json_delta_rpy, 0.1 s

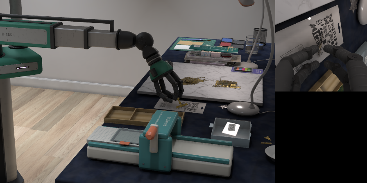R 673 557 38, 55 25 -80, 73 33 60, 9, tips 18 -12 147, 18 13 146, -18 13 147, -18 -11 147. Camera 2029 -420 621, -81 49 -32, 51 86 2

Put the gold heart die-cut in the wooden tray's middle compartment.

{"arm": {"position": {"x": -0.7, "y": -0.3, "z": 0.8}, "rotation": {"roll": 0.0, "pitch": -0.5, "yaw": 0.0}, "grip": 0.12}}
